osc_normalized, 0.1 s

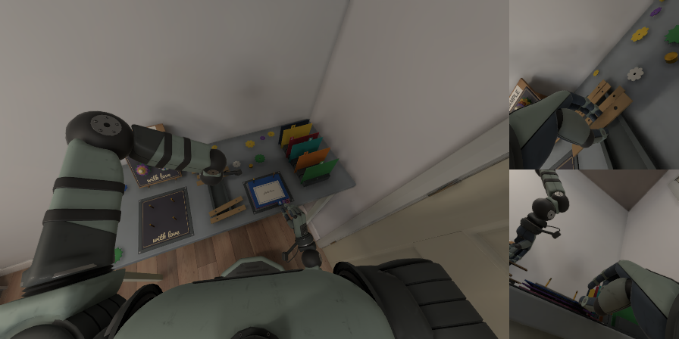R 349 -145 35, 87 44 -23, 33 -17 93, 8, tips 12 24 104, 13 53 105, 6 36 59, -8 34 53. L 500 116 59, 0 0 -100, -94 -35 0, 18, tips 12 -23 104, 20 -53 105, 6 -53 105, -9 -34 52. Base. Head -6 57. Camera 122 -7 684, 53 -5 -84, -10 -99 0

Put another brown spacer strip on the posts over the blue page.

[0.033, -0.023, 0.087, -0.025, 0.103, -0.001, 0.87, 0.000, 0.006, -0.002, 0.000, 0.000, 0.000, 0.000, 0.000, 0.000, 0.000, 0.000, 0.000, 0.003, -0.079, 0.012, -0.001, -0.003, -0.011, 0.92, 0.000, 0.000, 0.000, 0.000, 0.000, 0.000, 0.000, 0.000, 0.000, 0.000, 0.000, 0.000, 0.000, 0.000, 0.000, 0.000, 0.000]
